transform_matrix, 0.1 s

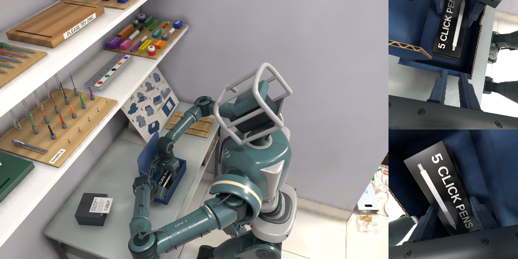R 419 -19 796, 0 1 -100, 98 -20 0, 59. L 400 117 830, 0 -44 -90, -100 1 0, 21. Base. Camera -53 819 1984, 27 -68 -68, -93 -36 -1
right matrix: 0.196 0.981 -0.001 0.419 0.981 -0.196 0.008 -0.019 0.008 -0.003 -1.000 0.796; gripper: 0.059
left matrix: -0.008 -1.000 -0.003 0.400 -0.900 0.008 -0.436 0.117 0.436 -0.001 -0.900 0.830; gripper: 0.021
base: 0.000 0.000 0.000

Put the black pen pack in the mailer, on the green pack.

right matrix: 0.196 0.981 -0.003 0.420 0.981 -0.196 0.008 -0.019 0.008 -0.004 -1.000 0.795; gripper: 0.051
left matrix: -0.005 -1.000 -0.008 0.400 -0.907 0.008 -0.422 0.117 0.422 0.005 -0.907 0.819; gripper: 0.020
